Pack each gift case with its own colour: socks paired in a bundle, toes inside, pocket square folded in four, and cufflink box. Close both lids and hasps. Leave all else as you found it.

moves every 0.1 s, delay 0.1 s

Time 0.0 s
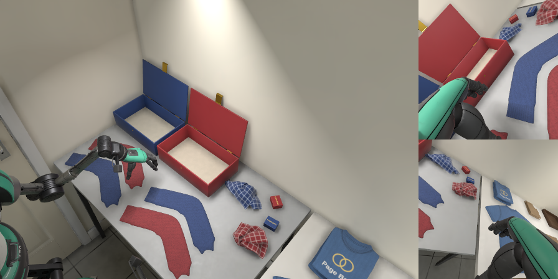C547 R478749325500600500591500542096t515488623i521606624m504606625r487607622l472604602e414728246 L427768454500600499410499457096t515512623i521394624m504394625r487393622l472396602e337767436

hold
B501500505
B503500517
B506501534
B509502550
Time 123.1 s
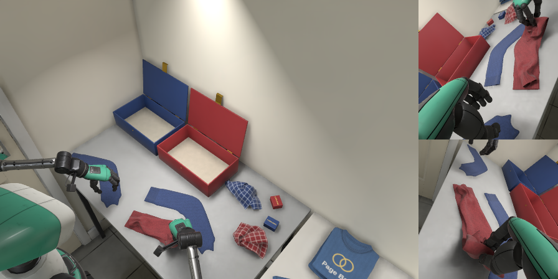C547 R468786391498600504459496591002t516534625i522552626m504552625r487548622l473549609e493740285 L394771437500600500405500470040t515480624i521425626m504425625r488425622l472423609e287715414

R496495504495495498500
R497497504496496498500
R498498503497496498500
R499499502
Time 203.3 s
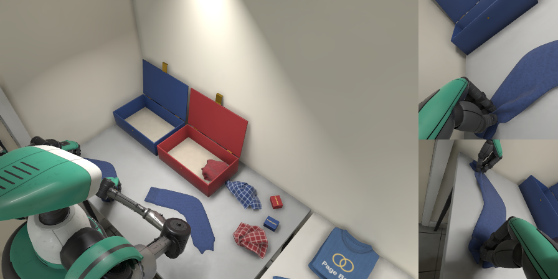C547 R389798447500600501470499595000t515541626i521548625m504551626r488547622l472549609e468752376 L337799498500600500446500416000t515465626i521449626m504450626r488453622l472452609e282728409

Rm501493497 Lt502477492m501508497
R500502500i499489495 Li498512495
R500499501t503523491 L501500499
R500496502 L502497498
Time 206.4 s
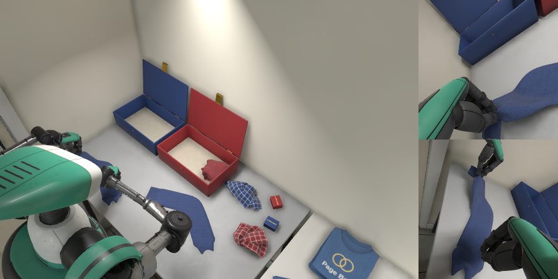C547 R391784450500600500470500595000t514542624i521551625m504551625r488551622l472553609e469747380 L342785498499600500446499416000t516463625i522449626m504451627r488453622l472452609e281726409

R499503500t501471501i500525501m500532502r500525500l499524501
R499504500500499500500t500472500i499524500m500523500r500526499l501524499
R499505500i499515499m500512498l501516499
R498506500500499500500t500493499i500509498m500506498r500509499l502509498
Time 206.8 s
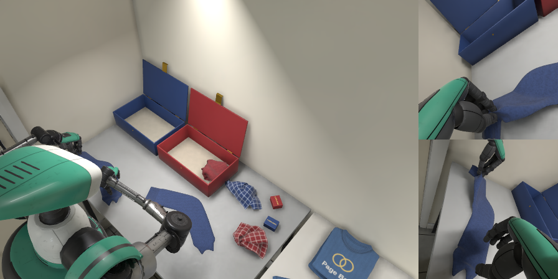C547 R390785450500600500469500595048t515514625i521577627m504578627r487579622l471580610e469747380 L342785498499600500446499416000t516463625i522449626m504451627r488453622l472452609e281726409

R498506500500499500500i500505499l501504499
R498507500
R498507500500499500500e500499500
R498507499
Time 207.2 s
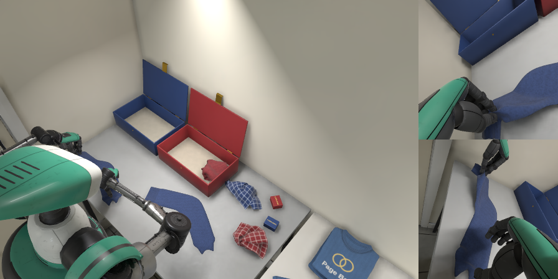C547 R390788450500600500468500595058t515510624i521583626m504583625r487584621l472586609e468748379 L342785498499600500446499416000t516463625i522449626m504451627r488453622l472452609e281726409

R498507499500499500500
R498508499500499500500
R498508500500499500500
R498508500500499500500
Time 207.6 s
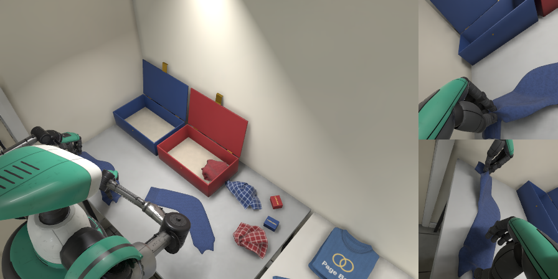C547 R389791450500600500466500594058t515510624i521583626m504583625r487584621l472586609e468748379 L342785498499600500446499416000t516463625i522449626m504451627r488453622l472452609e281726409

R498508500500499500500
R498507500500499500500
R498506500500499500500
R498506500500499500500
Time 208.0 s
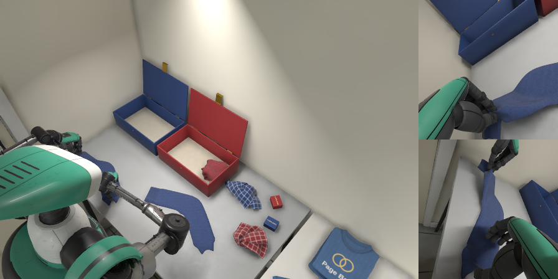C547 R388794450500600500465500594058t515510624i521583626m504583625r487584621l472586609e467750379 L342785498499600500446499416000t516463625i522449626m504451627r488453622l472452609e281726409

R498505500500499500500
R498505500500499500500
R499504500
R499503499
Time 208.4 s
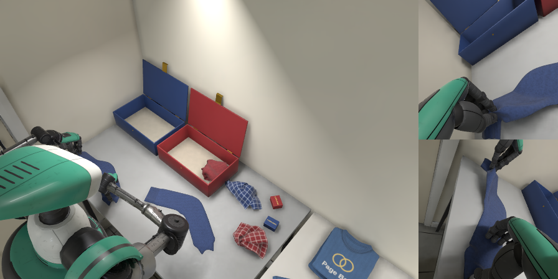C547 R387796450500600500464500593058t515510624i521583626m504583625r487584621l472586609e466750379 L342785498499600500446499416000t516463625i522449626m504451627r488453622l472452609e281726409

R500502499
hold
R500500500
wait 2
R500500500
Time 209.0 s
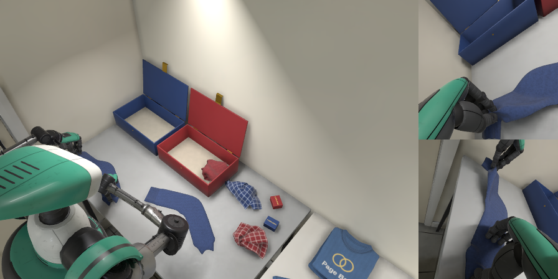C547 R387797450500600500464500593058t515510624i521583626m504583625r487584621l472586609e466751379 L342785498499600500446499416000t516463625i522449626m504451627r488453622l472452609e281726409

R500501500
R500503500
R500503500
R500503500
R500503500
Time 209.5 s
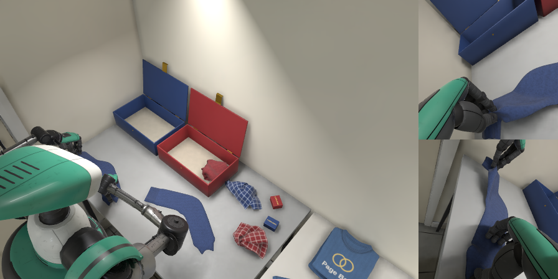C547 R387798450500600500464500593058t515510624i521583626m504583625r487584621l472586609e466751379 L342785498499600500446499416000t516463625i522449626m504451627r488453622l472452609e281726409

hold
R500503499
hold
Rm500501501
R501503500
Rm500501501
hold
Ri501501500m500502501
hold
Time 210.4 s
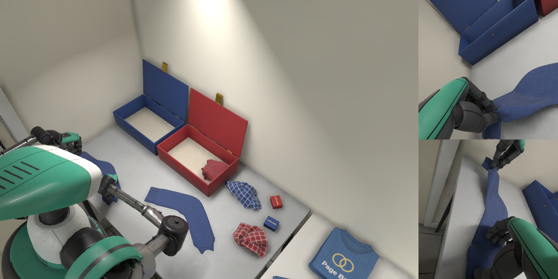C547 R387798450500600501464499593058t515510624i521583625m504583625r487584621l472586609e466751378 L342785498499600500446499416000t516463625i522449626m504451627r488453622l472452609e281726409

hold
Rt500505500i500496500m500496500r500495500l500495500
R500503500i500495500m500495500
Rt500505500i500495500r500495500l500495500
Rt500504500i500495500m500495500r500495500l500495500
Rt500504500i500495500m500495500r500495500l500495500
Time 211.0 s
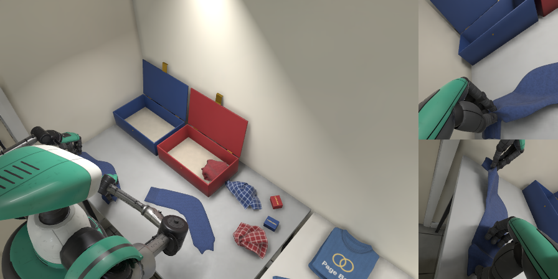C547 R387798451500600501464499593049t515515624i521579625m504579625r487579621l472580609e466751378 L342785498499600500446499416000t516463625i522449626m504451627r488453622l472452609e281726409

Rt500504500i500495500m500495500r500495500l500495500
Rt500504500i500495500m500495500r500495500l500495500
Rt500504500i500495500m500496500r500495500l500495500
Rt500504500i500495500m500496500r500495500l500495500
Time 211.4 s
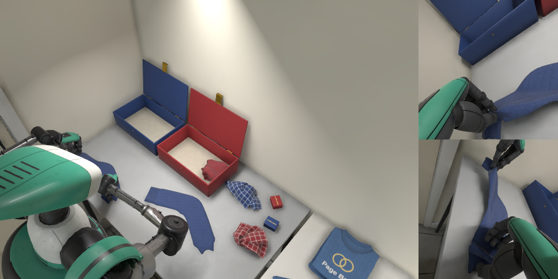C547 R387798451500600501464499593039t515520625i521575625m504573625r487572621l472573609e466751378 L342785498499600500446499416000t516463625i522449626m504451627r488453622l472452609e281726409

Rt500505500i500495500m500496500r500495500l500495500
Rt500505500i500495500m500496501r500495500l500495500
Rt500505500i500495500m500496501r500495500l500495500
Rt500505500i500495500m500495500r500495500l500495500
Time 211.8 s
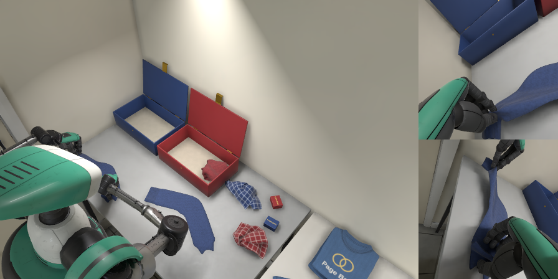C547 R387798451500600501464499593029t515525625i521570625m504569625r487566621l472567609e466751378 L342785498499600500446499416000t516463625i522449626m504451627r488453622l472452609e281726409

Rt500505500i500495500m500495500r500495500l501494500
Rt500505500i500494500m500495500r500495500l501494500
Rt500505500i500494500m500495500r500495500l500495500
Rt500505500i500494500m500495500r500495500l500495500
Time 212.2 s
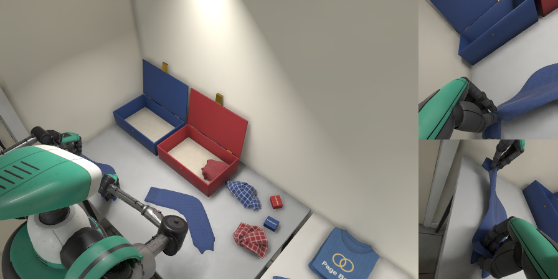C547 R387798451500600501464499593017t515531625i521564626m504563625r487559622l473559609e466751378 L342785498499600500446499416000t516463625i522449626m504451627r488453622l472452609e281726409

Rt500505500i500494500m500495500r500495500l500495500
Rt500505500i500494500m500495500r500495500l500494500
Rt500505500i500494500m500495500r500495500l500494500
R501503499t500506500i500493500m500495500r500495500l500495500
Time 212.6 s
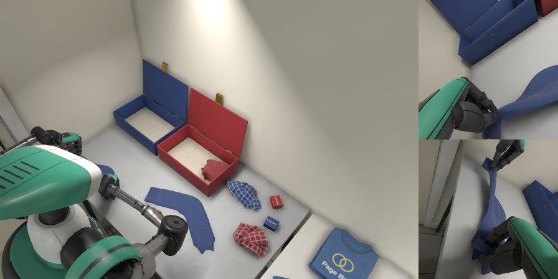C547 R387798451500600501464499593005t515537625i521558626m504557625r487553622l472553610e466751378 L342785498499600500446499416000t516463625i522449626m504451627r488453622l472452609e281726409

Rt500506500i500493500m500495500r500495500
Rt500507499i500492498m500494499
Rt500509499i500497499m500494500
Rt500505498m500496499
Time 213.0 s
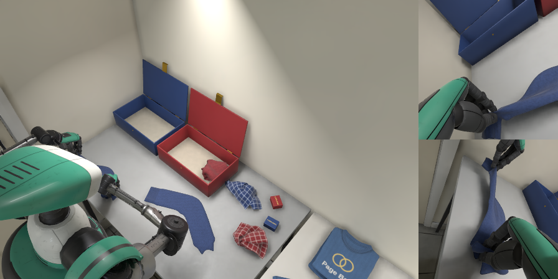C547 R387798451500600500464500593000t515537626i521553626m504553626r487548622l472549609e466751378 L342785498499600500446499416000t516463625i522449626m504451627r488453622l472452609e281726409

R501503499t501514495i499491497m500497498
Rt502525492i499485495m501493497
Rt503533488i498482493m501491496
hold
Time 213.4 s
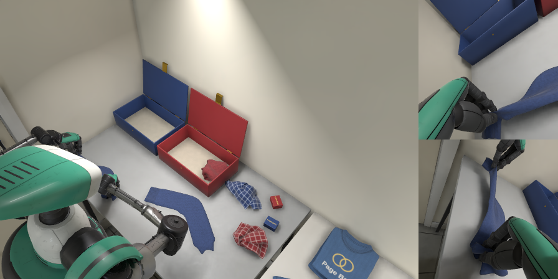C547 R387798451500600500464500593000t515538626i523552626m504552626r487547622l472549609e466751379 L342785498499600500446499416000t516463625i522449626m504451627r488453622l472452609e281726409

R501503500
R501503501
hold
R500503501
hold
R500503501 L500500500
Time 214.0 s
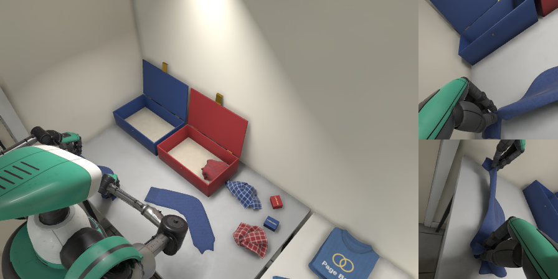C547 R387798451500600500464500593000t515539626i523552626m504552626r487547622l472549609e465751379 L342785498499600500446499416000t516463625i522449626m504451627r488453622l472452609e281726409

hold
R501503501
R501503501
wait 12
R500499501
R500496502
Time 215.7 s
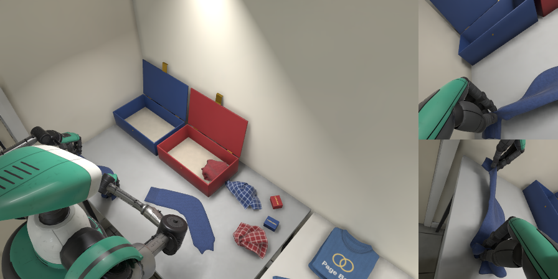C547 R386798451500600500464500593000t515539626i523552626m504552626r487547622l472549609e465751379 L342785498499600500446499416000t516463625i522449626m504451627r488453622l472452609e281726409

R500492503
R500489503
R500486502
R500484502
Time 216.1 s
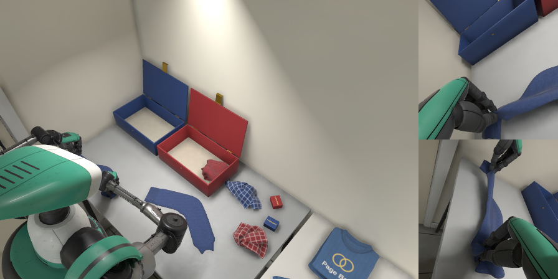C547 R386795452500600500464500593000t515540626i523552626m504552626r487547622l472549609e465750380 L342785498499600500446499416000t516463625i522449626m504451627r488453622l472452609e281726409

R501484502500499500500
R502485503
R503486503
R502487503
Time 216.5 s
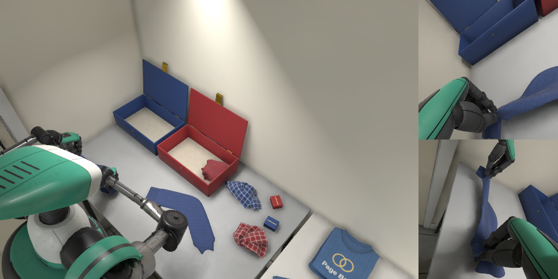C547 R387788453500600500463500593000t515540626i523552626m504552626r487547622l472549609e465748381 L342785498499600500446499416000t516463625i522449626m504451627r488453622l472452609e281726409

R502489502
R502491502
hold
hold
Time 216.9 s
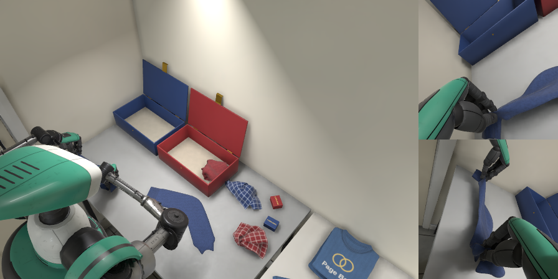C547 R388784454500600500463500593000t515540626i523552626m504552626r487547622l472549609e466746382 L342785498499600500446499416000t516463625i522449626m504451627r488453622l472452609e281726409

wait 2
R502495499e504492502 L502496499
R504491499e507487503 L504492499
R506488499e509485503 L506488498
R506488499e509486503 L506487498
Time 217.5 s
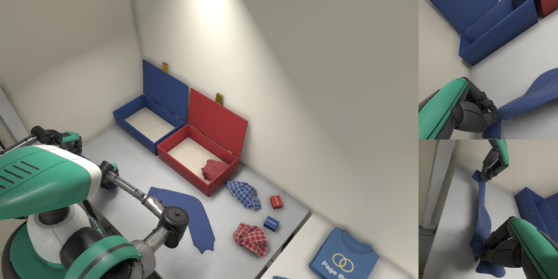C547 R388782454500600500463500593000t515540626i523552626m504552626r487547622l472549609e467743383 L343783498500600500446500416000t516463625i522449626m504451627r488453622l472452609e281726409

R507485499e510481504 L507485498
R508483498e511478503 L508485498
R509482498e510482501 L509484497
R509482498e507494498 L509484496
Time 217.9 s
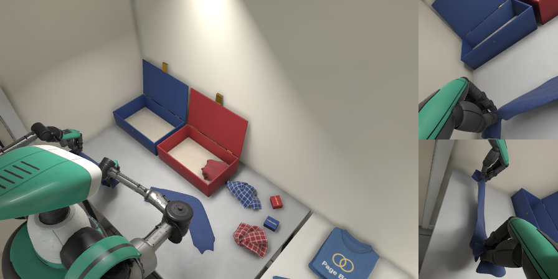C547 R391777453500600500463500593000t515540626i523552626m504552626r487547622l472549609e471736384 L346778497500600500446500416000t516463625i522449626m504451627r488453622l472452609e281726410

R510484498 L511484496
R511486497 L513485496
R513488497 L514489496
R515491497 L514492496
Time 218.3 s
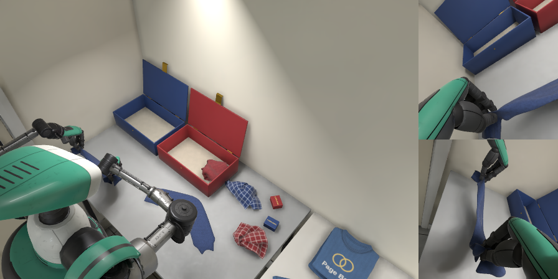C547 R395770452500600500463500593000t515540626i523552626m504552626r487547622l472549609e474734383 L350771496500600500446500416000t516463625i522449626m504451627r488453622l472452609e282725412

R516495496 L516495495e502503508
R517497495 L517496495e502502509
R518497495 L519496494e503499512
R520496495 L520496494e502498512
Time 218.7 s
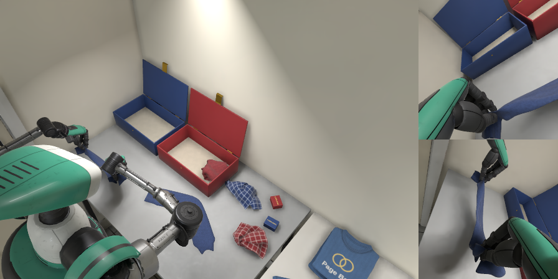C547 R401768451500600500463500593000t515540626i523552626m504552626r487547622l472549609e479733379 L357769494500600500446499416000t516463625i522449626m504451627r488453622l472452609e282725415

R522497495 L522497493
R524496495500501500500 L523496494
R525498494 L525498492
R526497493 L526497493
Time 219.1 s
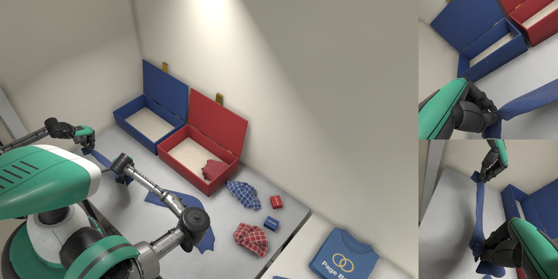C547 R410767449500600500464500593000t515540626i523552626m504552626r487547622l472549609e485733374 L365768491500600499446499416000t516463625i522449626m504451627r488453622l472452609e283724421

R528497493 L527497492
R529498493 L528497492
R530498492 L529497491e510494525
R530498492499501500500 L530498491e512493527
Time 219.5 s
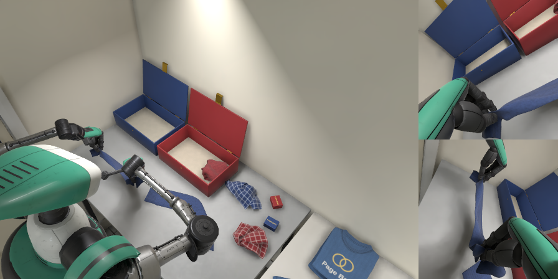C547 R421766446500600500464500593000t515540626i523552626m504552626r487547622l472549609e491732366 L376767488499600499446499416000t516463625i522449626m504451627r488453622l472452609e286721430

R532498492 L531498491e514493528
R532498492 L532497491
R533498491 L532497491
R532498491 L531498490500500499500
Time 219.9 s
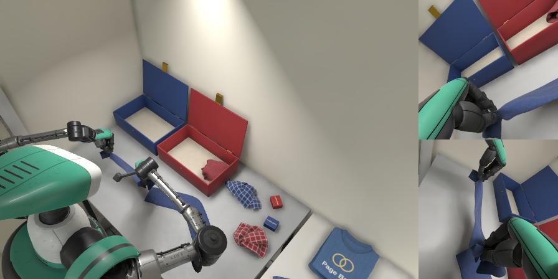C547 R434765443500600500465500594000t515540626i523552626m504552626r487547622l472549609e497732357 L388766485499600499446499416000t516463625i522449626m504451627r488453622l472452609e293718442

R533498491500501500500 L531499490
R533499491 L531499490
R532499491500501500500 L531499491
R532499491 L531498491
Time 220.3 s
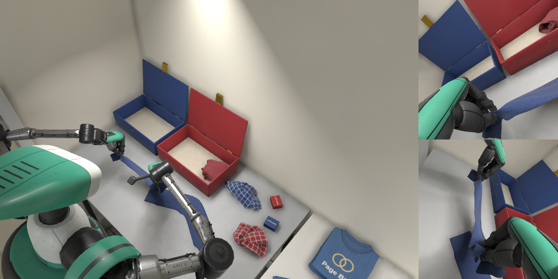C547 R447764439500600500466500594000t515540626i523552626m504552626r487547622l472549609e502731347 L401765481500600499446499416000t516463625i522449626m504451627r488453622l472452609e302712453

R531499491e507495478 L530498491
R530499491500501500500e506494478 L530499490
R529499492e505494480 L529499490
R528500491 L528499491
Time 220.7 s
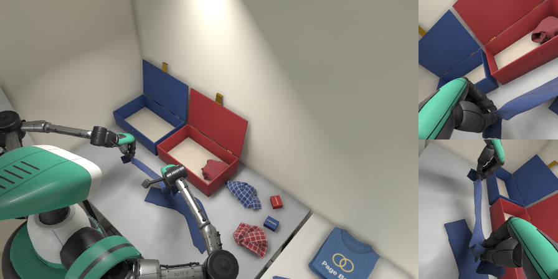C547 R460764435500600500466500594000t515540626i523552626m504552626r487547622l472549609e504729338 L413765477500600499446499416000t516463625i522449626m504451627r488453622l472452609e315707462

R527501491 L526500491
R526500492500501500500 L526500491e530488512
R526500492 L525501491e532489509
R525501492 L524501492
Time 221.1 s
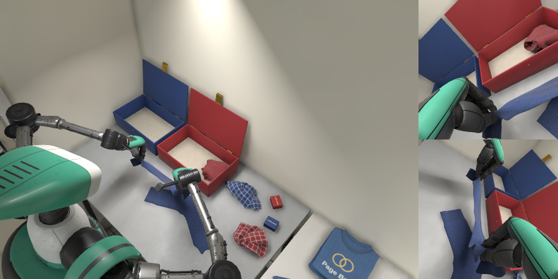C547 R471764432500600500467500594000t515540626i523552626m504552626r487547622l472549609e506728330 L424765473500600499446499416000t516463625i522449626m504451627r488453622l472452609e327702468

R524501492500501500500 L524501492
R522505491 L522503492
R523503492 L522503492
R522503493 L521503492
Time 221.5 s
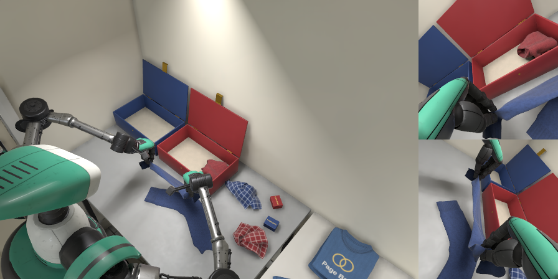C547 R480765428500600500468500595000t515540626i523552626m504552626r487547622l472549609e506727324 L434766470500600499446499416000t516463625i522449626m504451627r488453622l472452609e339700471

R521503493500501500500 L520503493
R518504493 L519503493
R518503493500501500500 L518503493e521497501
R517503493 L517503494
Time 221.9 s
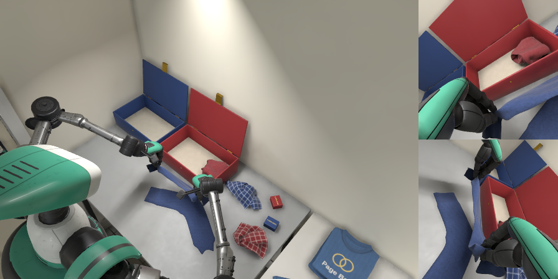C547 R489767425500600500469500595000t515540626i523552626m504552626r487547622l472549609e506727320 L442767467500600499446499416000t516463625i522449626m504451627r488453622l472452609e349700472

R516503494 L516503494
R515502494500501500500 L515502495
R513503495 L513502495
R512503495 L511502495
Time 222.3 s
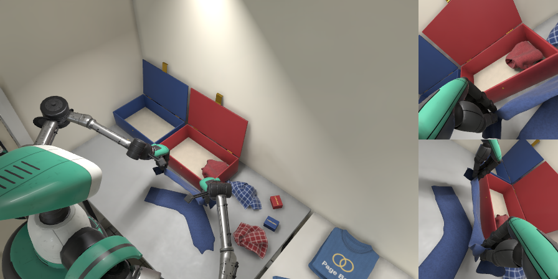C547 R496768423500600500470500595000t515540626i523552626m504552626r487547622l472549609e506727317 L449769465500600499446499416000t516463625i522449626m504451627r488453622l472452609e357699472

R511502496 L510502495
R509502496 L509502497
R505501498 L505501498
hold
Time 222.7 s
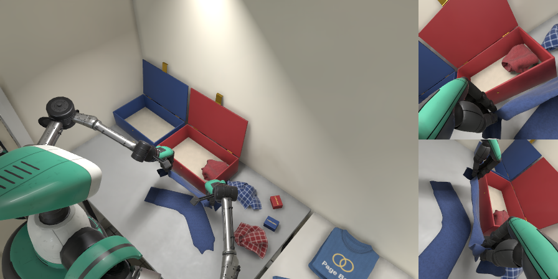C547 R500769421500600500470500595000t515540626i523552626m504552626r487547622l472549609e505727315 L453770463500600499446499416000t516463625i522449626m504451627r488453622l472452609e362700472

R500499500
hold
hold
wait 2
R499501499 L500502500
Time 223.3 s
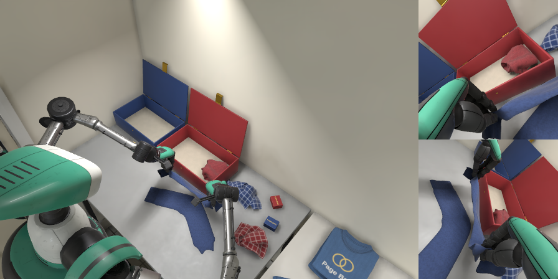C547 R501769421500600500470500595000t515540626i523552626m504552626r487547622l472549609e505727315 L454770463500600499446499416000t516463625i522449626m504451627r488453622l472452609e362700472

R499503499 L499504500
R498506499 L499506499
R498507498 L498506498
R498508497 L498508497
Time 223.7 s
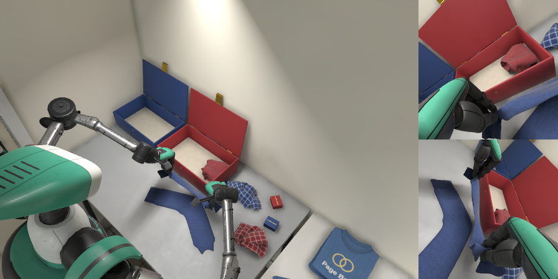C547 R500771420500600500470500595000t515540626i523552626m504552626r487547622l472549609e505728315 L454772463500600500446500416000t516463625i522449626m504451627r488453622l472452609e362701472

R498508497 L497508497
R497509497e500498496 L497509497e501501500
R497509496 L497509497
R496509496 L497510496
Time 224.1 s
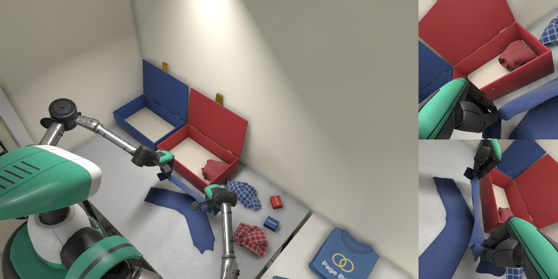C547 R499774419500600500470500595000t515540626i523552626m504552626r487547622l472549609e505728314 L452775462500600500446500416000t516463625i522449626m504451627r488453622l472452609e363702472

R496510495 L496510495
R495510495 L496510495
R495510494 L495510495
R495510493 L495510494
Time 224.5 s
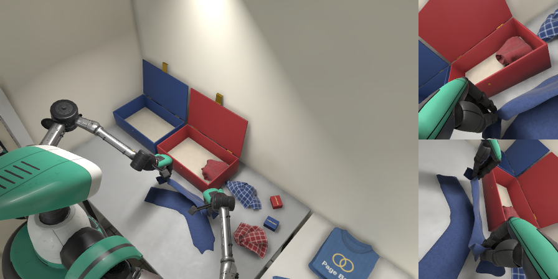C547 R497778417500600500470500595000t515540626i523552626m504552626r487547622l472549609e504728312 L451779460500600500446499416000t516463625i522449626m504451627r488453622l472452609e363703472

R495510492 L494510493
R494509492 L494510492
R494509492 L493510492
R494509492 L493509492
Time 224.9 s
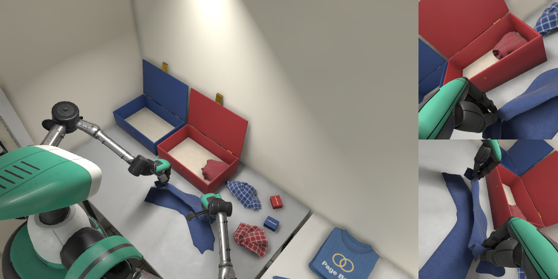C547 R495782414500600500470500595000t515540626i523552626m504552626r487547622l472549609e504729309 L449784457500600500446499416000t516463625i522449626m504451627r488453622l472452609e363706472

R493509492 L494509492
R494509492 L494508493e503501499
R494509493 L494508493
R494508493 L494507493
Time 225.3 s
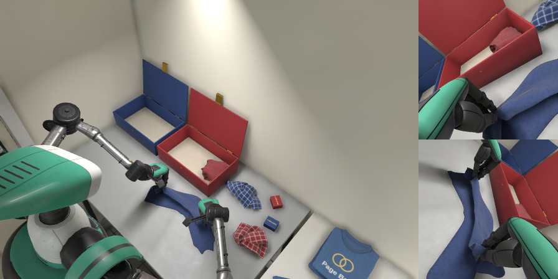C547 R493786411500600500470500595000t515540626i523552626m504552626r487547622l472549609e503729306 L446787454500600500446500416000t516463625i522449626m504451627r488453622l472452609e363707472

R494507494 L494508493
R495506494 L494507494
R495506494 L495506495
R496506495 L495506495
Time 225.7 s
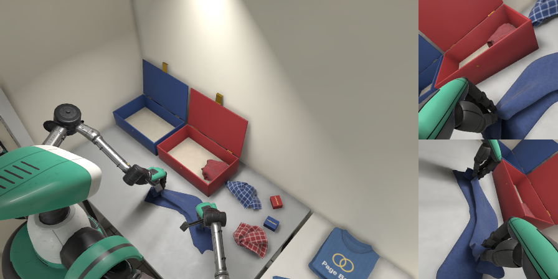C547 R491789409500600500470500595000t515540626i523552626m504552626r487547622l472549609e502729304 L444790451500600500446499416000t516463625i522449626m504451627r488453622l472452609e363709472

R496505496 L496505496
R496504496 L496504496
R496503497 L497503497
R498501498
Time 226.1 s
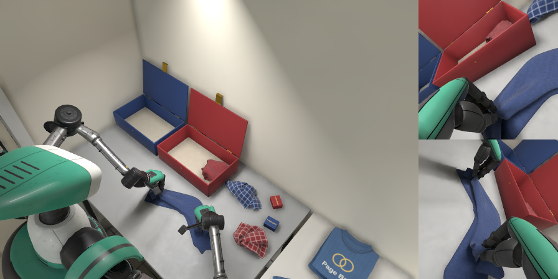C547 R489791407500600500470500595000t515540626i523552626m504552626r487547622l472549609e502729302 L442792450500600500446499416000t516463625i522449626m504451627r488453622l472452609e363710472

hold
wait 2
R499501499 L499501499
R498501498 L498502499
R498502497 L496503498
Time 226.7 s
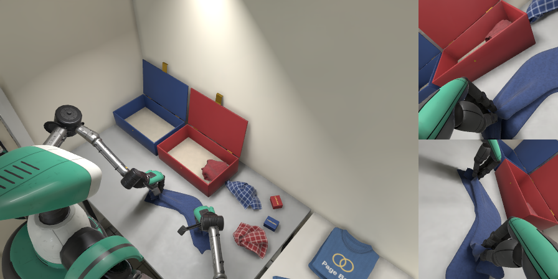C547 R489792407500600500470500595000t515540626i523552626m504552626r487547622l472549609e502729302 L442793449500600500446499416000t516463625i522449626m504451627r488453622l472452609e363710472

R498502497 L496504498
R497503497 L495505497
R497502497 L495505497
R497502497 L496504497
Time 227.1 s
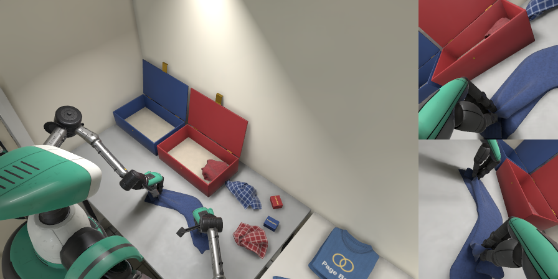C547 R488793406500600500470500595000t515540626i523552626m504552626r487547622l472549609e501729301 L440794449500600500446499416000t516463625i522449626m504451627r488453622l472452609e362711472

R497502497 L497503498
hold
hold
hold
